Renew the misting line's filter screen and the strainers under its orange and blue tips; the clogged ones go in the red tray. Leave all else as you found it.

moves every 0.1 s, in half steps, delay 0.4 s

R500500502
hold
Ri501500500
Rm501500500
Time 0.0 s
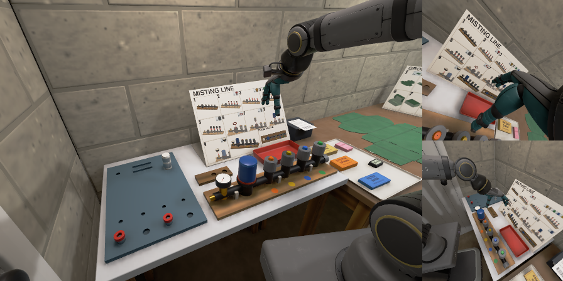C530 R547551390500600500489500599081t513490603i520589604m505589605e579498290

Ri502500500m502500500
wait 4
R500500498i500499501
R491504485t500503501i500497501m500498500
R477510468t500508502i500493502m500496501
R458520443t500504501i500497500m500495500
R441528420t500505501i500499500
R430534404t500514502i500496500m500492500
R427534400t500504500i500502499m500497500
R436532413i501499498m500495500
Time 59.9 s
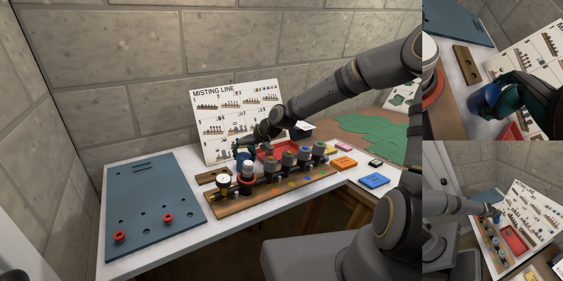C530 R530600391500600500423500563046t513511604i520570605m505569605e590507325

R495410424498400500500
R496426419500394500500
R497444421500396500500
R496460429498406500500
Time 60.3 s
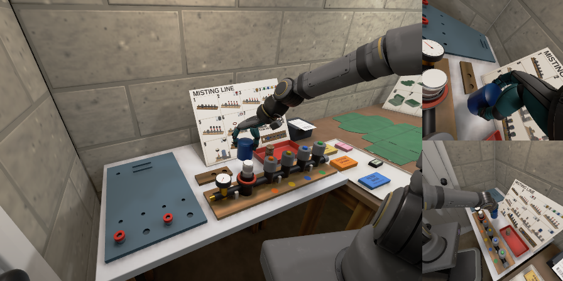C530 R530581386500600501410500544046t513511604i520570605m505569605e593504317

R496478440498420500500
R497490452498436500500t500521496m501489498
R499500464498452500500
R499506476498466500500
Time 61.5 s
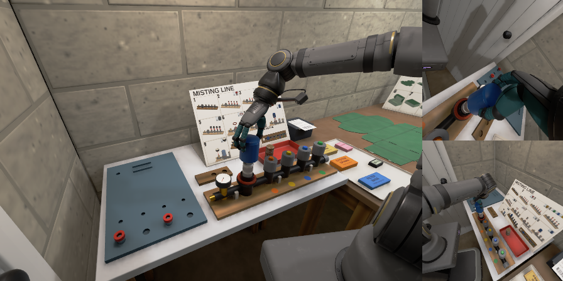C530 R528568363500600500417500444046t512511604i520569605m506570605e603511325

R500508500500482500500
R500514502500466500500
R500520502500452500500e483526546
R500528502500436500500e474536562
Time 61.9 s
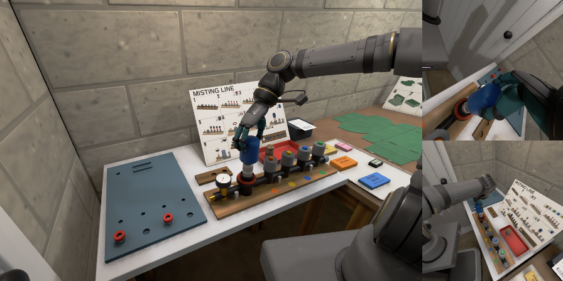C530 R528568363500600500417500444046t512511604i520569605m506570605e603511325

R498536502500422500500e463544571
R498538502500414500500e457550572
R498540502500412500500e452548565
R500534500500420500500
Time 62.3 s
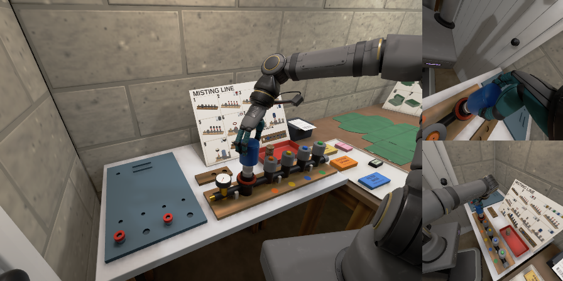C530 R528570363500600500429500429046t512511604i520569605m506570605e602514330

R500530500500432500500
R500526500500450498500
R500524500500468500500
R500524500500482500500
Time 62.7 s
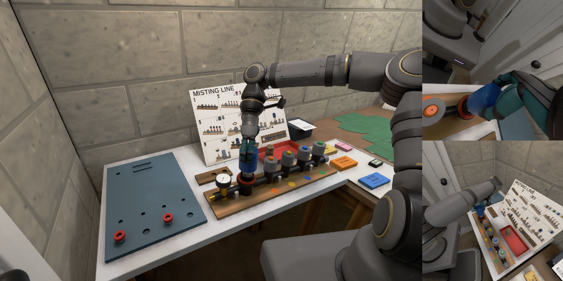C530 R528577363500600500469500405046t512511604i520569605m506570605e596521341

R500524500
hold
hold
R500504498
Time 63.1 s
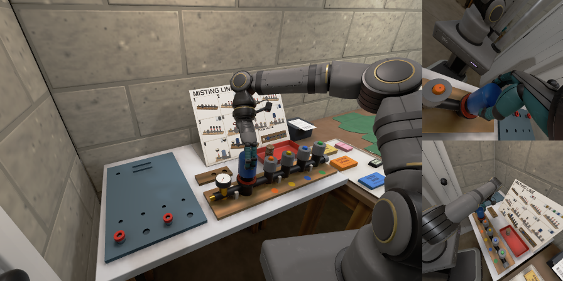C530 R527581363500600500497500400046t512511604i520569605m506570605e590526346

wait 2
R502504498500516500500t503526495i499489499m499488498
R502504498500538500500t503532492i498486498m499486496
R502504498500574500500i498485498m499485496e546472466
R502504498500608500500t503533491
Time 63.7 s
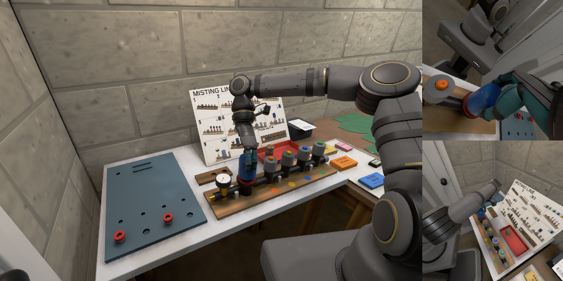C530 R528583363500600500499500400046t512510604i520569605m506568605e590527347

R502502498500632500500
R502502498500644500500
R502502498498646500500e546424383
R500502498498646500500t504531492i499487498m500487497
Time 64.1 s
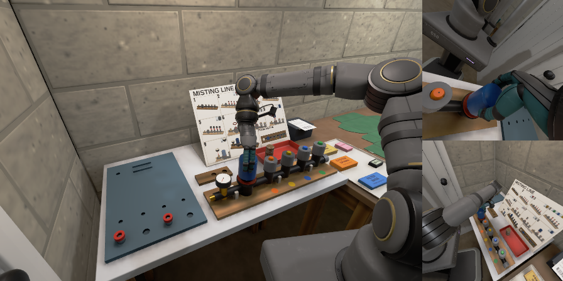C530 R528583363500600500476500403045t512510604i520568605m505568605e593526345

R500502500498648500500t505530493i499488498
R500500500498648500500t505528494m501488498
R502502500498644500500t504527495i499489499m501489498
R502504500500638500500t504525495i499490499m500490498e445452374
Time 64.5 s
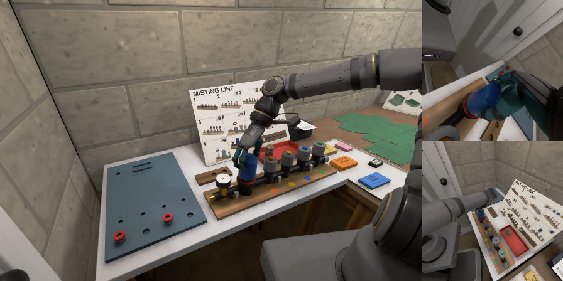C530 R528583363500600501415500447045t511510604i520568605m505568605e604516332

R502504498500626500500e443466397
R502502498500612500500t504524496
R500502498498602502500t504526495i498488499m500487497e437484429
R500502500498598502500t504529493i498486498m500485496
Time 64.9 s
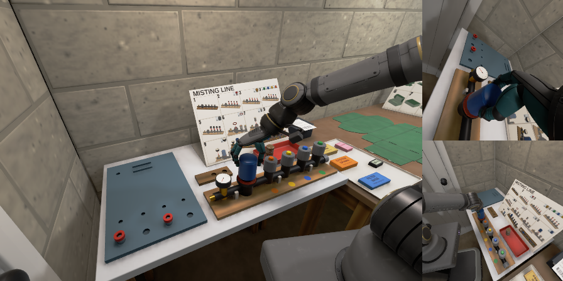C530 R528583363500600500403500524046t511510604i520568605m506568605e601504309

R500504498498598502500i498485498
R500504500500602500500t504530492i498484498
R500504500500614500500
R500502500500628500500m500484496
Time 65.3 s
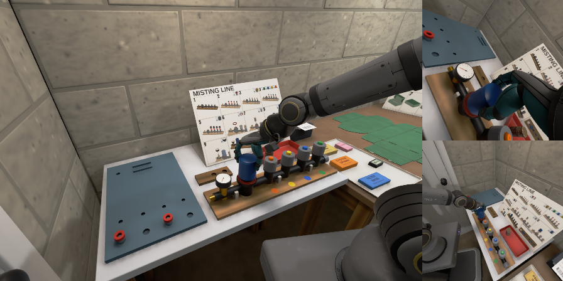C530 R528584363501600500435500576046t512511605i520569606m505569605e592499293

R500502502502638500500
R500502502502644500500
R500502502502646500500
R500502500500648500500t503529493i499485498m500486497
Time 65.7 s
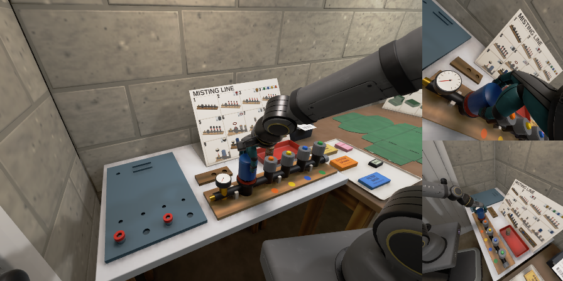C530 R528584363500600499487501599045t512512604i520570605m505569605e582498288

R502502500500648500500
R502504500500648500500t502527494i499486498e430538589
R502504500500646500500
R502502500498644498500t502526494i498487498m500488497
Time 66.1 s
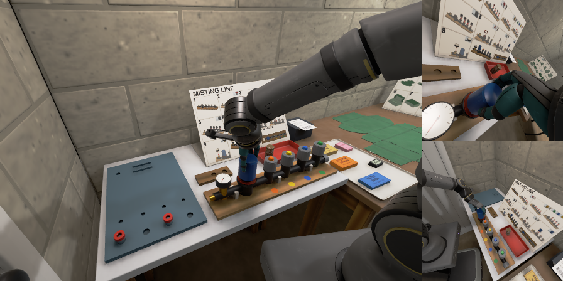C530 R528584363500600500561500579045t513511605i520569606m505569605e572498299

R502502500498610498500
R502502502498566498500t502525494
Rt502526494
R504502499500510500500
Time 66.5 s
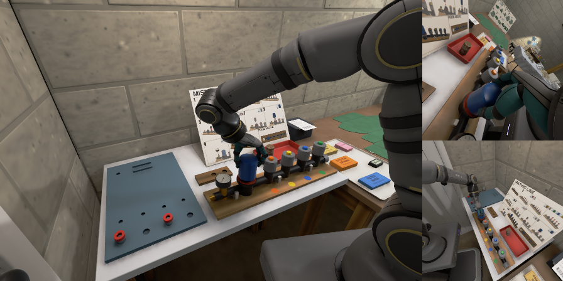C530 R527584363499600501599501511045t513511605i520569605m505569605e561503313

Rt502529493i499486498m500487497
Rt502530493
hold
R502500500t501518497i499492499m500492498
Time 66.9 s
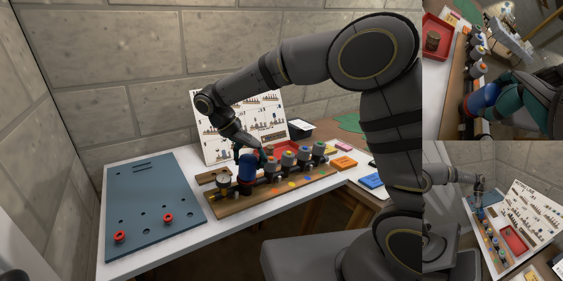C530 R527584363500600500596500473046t513510604i520569605m505568605e556508320

R502498500498502500500t500503500i500499500m500499500
Rt500499500i500501500m500501500
R502498500500498500500t500499500i500502500m500501500
R502498500500478502500t500499500i499502500m500502500
R502498500500436502500t500498500i499503500m500503500
R502498502500394502500t500493500i500506500m500507500
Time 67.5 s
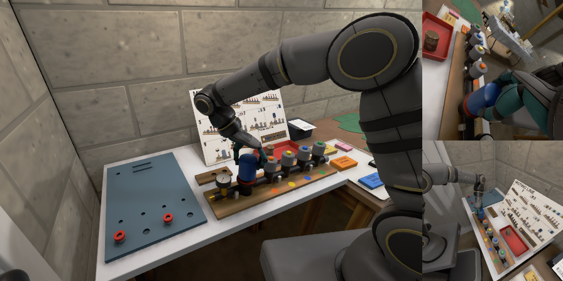C530 R528584363500600500596500472047t513510604i520569605m505569605e556508320

R502498502500366500500t500494500i500505500m500505500
R502498500502356500500t500497500i500502500m500502500
R502498500502354500500
R502498500502354500500t500501500
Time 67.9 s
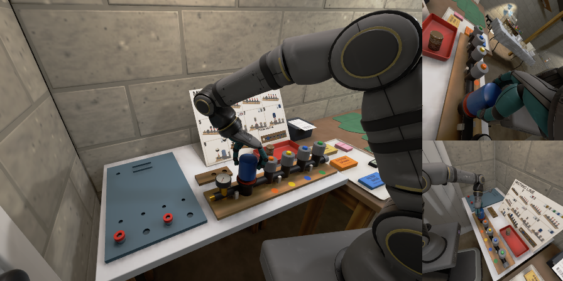C530 R528584363500600500598500482051t513507605i520572605m505571605e557507319

R502498500502352500500
R502498500500352500500t500501500
R502500500500352500500
R502498500500358500500
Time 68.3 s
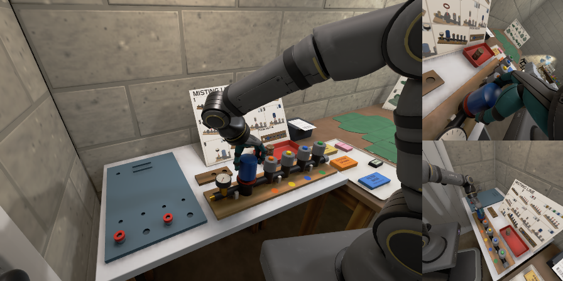C530 R528584363499600500584501554061t513502605i520576605m505575605e565500307

R502498502502374502500e563504469
R500496502503388504500
R501496504503398504500
R501498506502402502500
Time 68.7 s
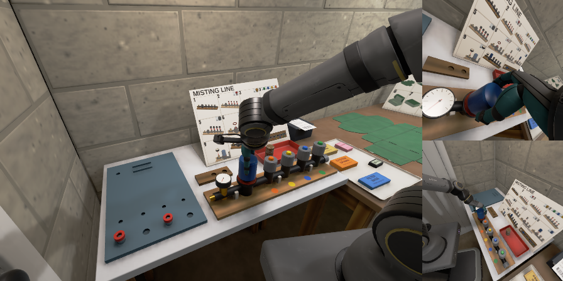C530 R528584362500600499517501599060t513503605i520575605m505575605e577498292

R503498505502404500500
R503500504500400500500
R503500504500388500500e595546612
R500504502498374500500
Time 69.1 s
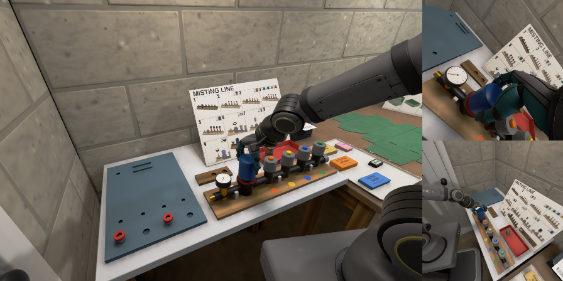C530 R528584362500600499452501588059t513503605i520575605m505575605e587498289

R502506502500362500500
R502510500500356498500
R502508500500352500500
R502506502500352498500
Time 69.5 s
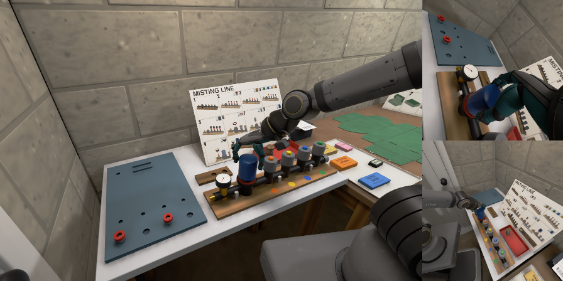C530 R528583363500600500413500549059t513503605i520575605m505575605e601502301

R500504502500352500500
R500502502500354498500
R500500500500354500500
R500498500502362500500t500503500i500497500m500497500e405542568
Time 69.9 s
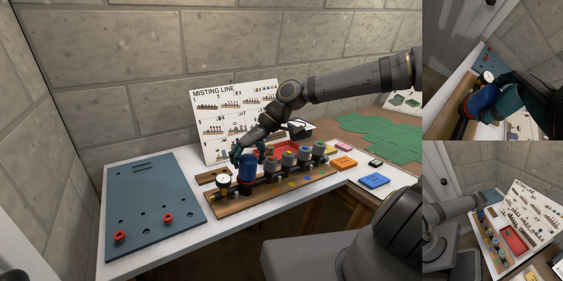C530 R528583362500600500404500473059t513503605i520575605m505575605e611515325

R500498500502398500500t500509500i500491500m500491500
R500496502502440498500t500502500i500499500m500499500
Rt500509500i500496500m500496500
R502496500500504500500t501520498i500493500m500493499
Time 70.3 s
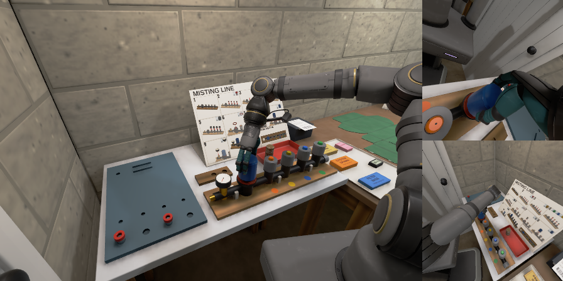C530 R528584363499600500454499411059t513503605i520575605m505575605e602528344

R502498500500548500500t502531494i499486499m500486497
R502498498500590500500e561466459
R502496498502622500500t502533491i499484497m500484496
R500496498500634500500
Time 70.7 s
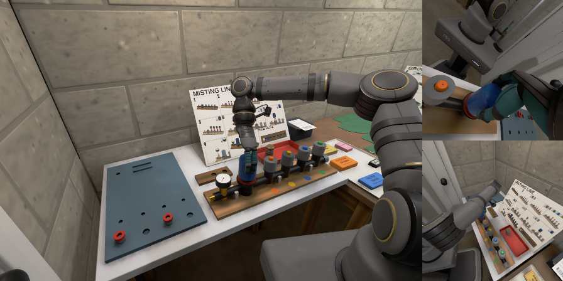C530 R528584363500600499498499400051t513507605i520571605m505571605e592532349

R500496498500638500500t503532491
R500496500500640502500
R500496500500640502500
R500496500500640502500t504530493i498487498m499485497
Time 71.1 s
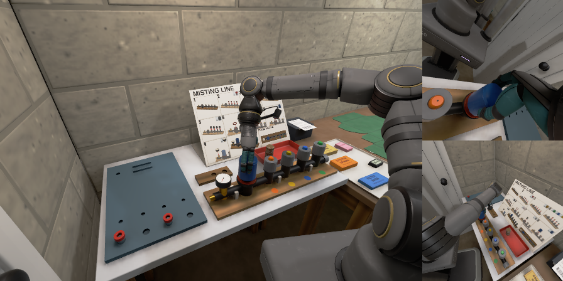C530 R528584363500600500462500408045t512510605i520568605m505568605e599528345

R500494500500638500500t504528494i498488498m499486497
R502494500500636500500t504525495i498489499m499487497
R502496500500630500500t504523496i498490499m500489497
R502498500500624500500t503520497i499491499m500490498e415446378
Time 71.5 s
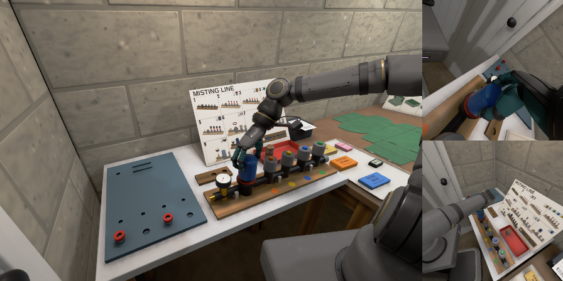C530 R528584363500600500409500459045t512510604i521567605m506568605e609517329

R502498500498614502500
R502498500498606502500t502521496i499489498m500488497e421478418
R502498500500600502500t503526494i498486498m500485496
R500498500500600500500t503530492i498484497m500483495
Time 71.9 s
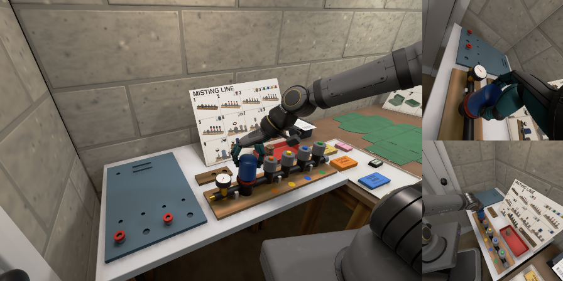C530 R528584363500600500406500533046t513510605i520568606m505569606e603504307

R502498500500606500500i498483497m500482495
R502498500500614500500t503530492
R502496502502624500500
R502496502502632500500t502529492
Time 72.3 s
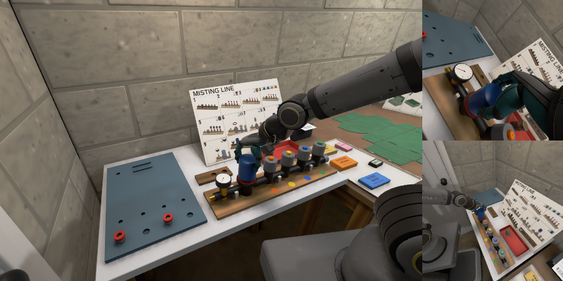C530 R528585363500600499442501581045t514511605i520569605m505570606e590499292

R502496500502636498500t501528493m500483496
R502496500502638498500t500527494i498485498m500484496
R502498500500638498500t500526494m500485496
R502498500500638498500t500525494i498486498m500486496
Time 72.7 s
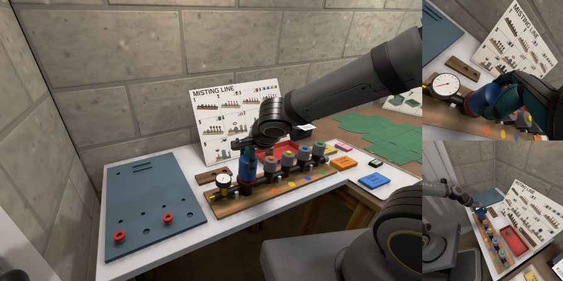C530 R528585363499600498499502600045t515512605i520569605m505569605e580498290

R502498500500638500500t499524495i499487498m500487497e430534577
R502498500500638498500t499523495
R502498500500636498500t499524495
R502498500500616498500
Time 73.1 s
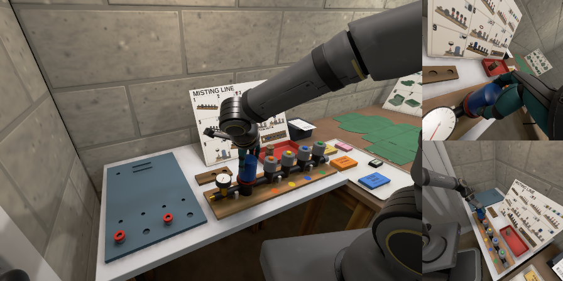C530 R528585363499600499568501573045t515511605i520569605m505569605e569499303

R502496498500576500500
hold
R502496498500512500500t501526494
hold
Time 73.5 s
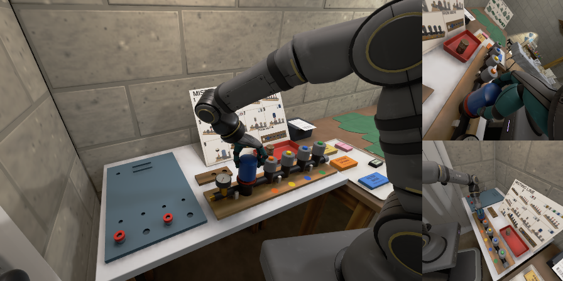C530 R528585363500600500600500505045t514510605i521568605m506569605e558505315

hold
R502496498500500500500t500521496i498489499m499489497
R502496498500502500500t500508499i499496500m500496499
R502496498500498500500t500499500i500501500m500501500
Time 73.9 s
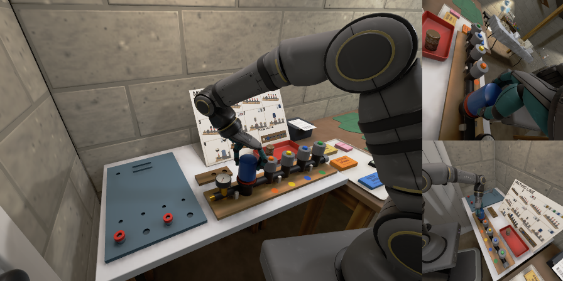C530 R528585363500600500596500472045t514510605i521568605m506569605e555508319

R502496500500486500500t500499500i500501500
R502498500500446502500t500499500i500502500m500502500
R502498500500404502500t499498500i500502500m500502500
R502498500500372500500t499495500i500505500m500505500
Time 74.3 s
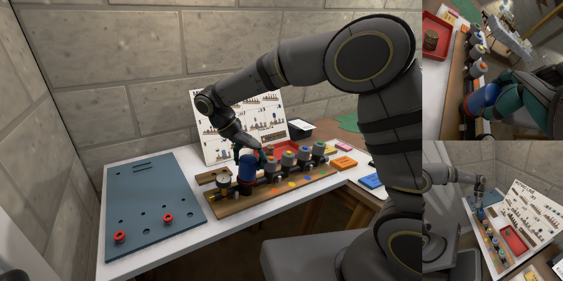C530 R528585363500600500596500471046t514510605i521569605m505569605e555508319

R502498500500358500500t499493500i500506500m500505500
R502498500500354500500t499496500i499504500m500503500
R502498502500352500500t499499500i499501500
R502498500502352500500
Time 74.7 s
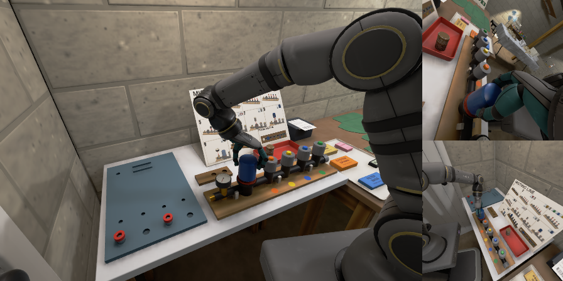C530 R528585363500600500600500492051t515507605i521571605m506571605e557506316

R502498500502352500500i500499500
R502500500502352500500
R502500500500356500500
R502498500500368502500t500501500e568502460
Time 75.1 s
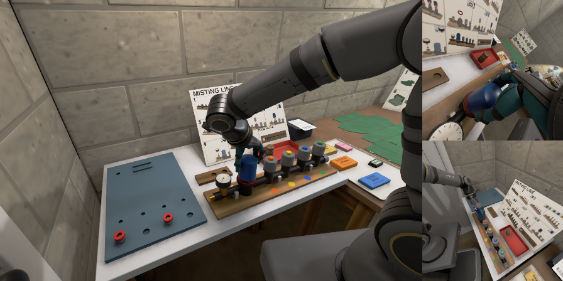C530 R528585363499600499575501566061t513502605i520576605m506575605e566500304

R502496502500384502500
R501496504503396504500
R501496506502402502500
R501498506502404502500
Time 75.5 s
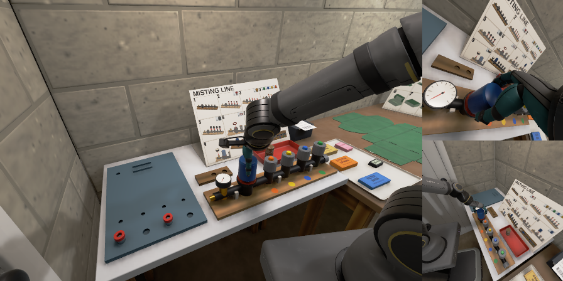C530 R528585362501600499503501600060t513503605i520575605m506575605e579498291

R503498504500402500500
R503500504500390500500e606548612
R502502502500374500500
R502506502498360500500
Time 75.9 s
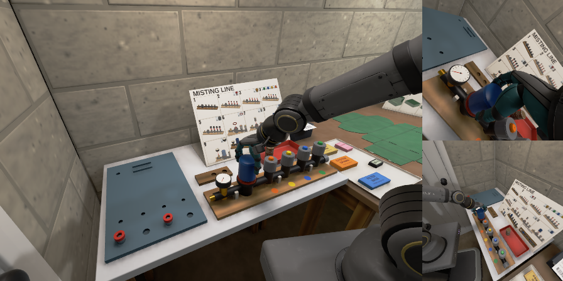C530 R528584362500600500444500583059t513503605i520575605m506575605e589498291

R502510502498354498500
R502510502500352498500
R502508500500352500500
R502504500500352500500
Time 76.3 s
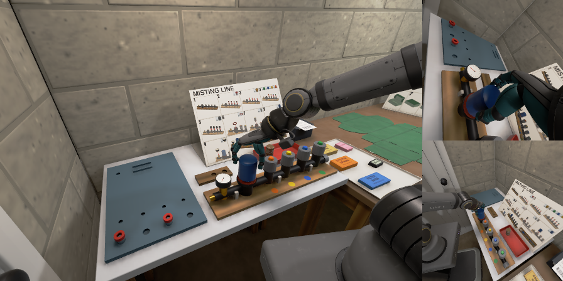C530 R527583363500600501407500538059t513503605i520575605m506575605e605504306

R500502500500352500500
R500500502502352500500
R500498502502358500500t500501500i500498500m500498500
R500498502500392500500t500507500i500493500m500492500
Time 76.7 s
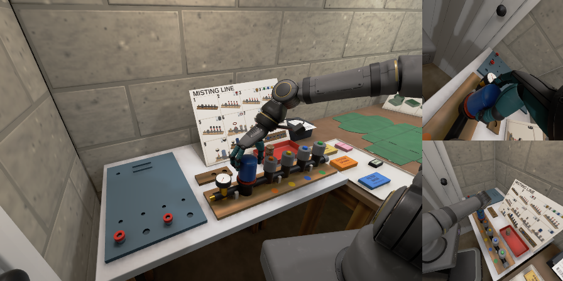C530 R528584363500600500409500458059t513504605i520575605m506575605e612521331

R500496500500432498500t500504500i500497500m500495500
Rt500508500i500497500
R502496500502496500500t500518498i499493499m500493498
R502498500502540500500t501529495i499487499m499488497
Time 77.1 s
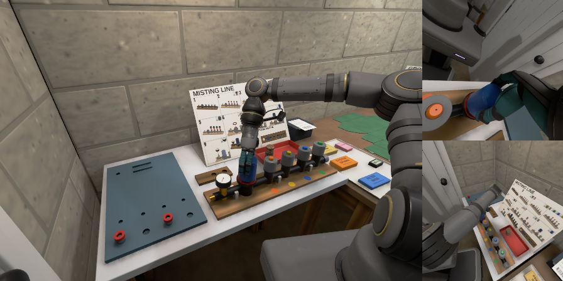C530 R528585363499600500469499405059t513504605i520575605m506575605e599532347

R502498498502582500500t502531493i499487499m499487497
R502496498500616500500t502533492i499484498m499484497
R500496498500632500500t503533491m500484496
R500496500500638500500
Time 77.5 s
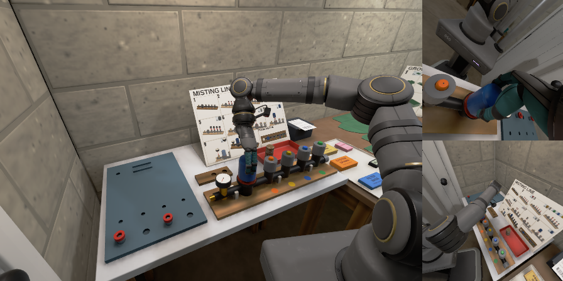C530 R528585363500600499498499400048t513509605i520569605m506569605e593535351

R500496500500638500500e565426393
R500496500500638502500t504532491m500485496
R502496500500638502500t504530493i498486498m500486497
R502496500500640502500t503527494i498488498m500487497
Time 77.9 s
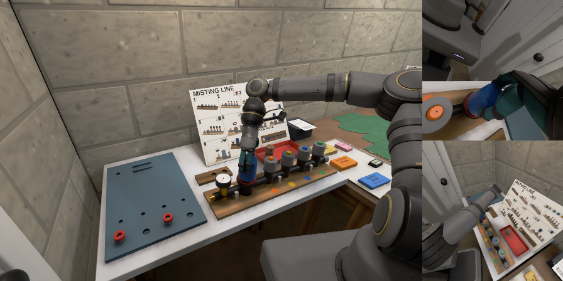C530 R528585363500600500449500414045t512510605i521567605m505568605e604530344

R502494500500638502500t503525494m500488497
R502496500500634502500t503522496i498490499m500489498
R502496500500628500500t503521497e398424365
R502498500498620500500t503521496e396444386
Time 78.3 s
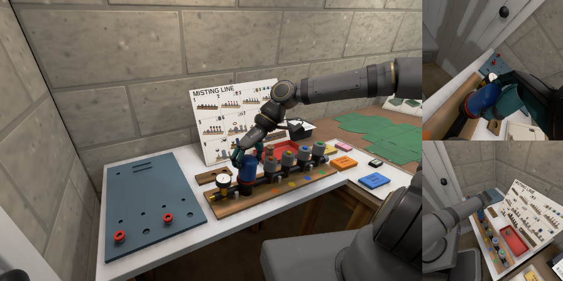C530 R528585363500600500404500473045t512510605i521568605m505568605e612518327

R500498500498610500500i498488498m500488497e405464409
R500500500498604502500
R500498500500604502500t503526494i497485498m500485496
R500498500500608500500t503529492i497483497m500484495
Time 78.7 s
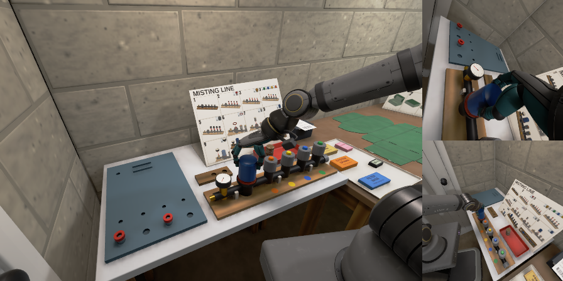C530 R528585363500600500411500546046t513511605i521569606m505569606e603503304

R500498500500616500500
R500498500502626500500
R500498500502632500500
R500496500502636500500t502528493
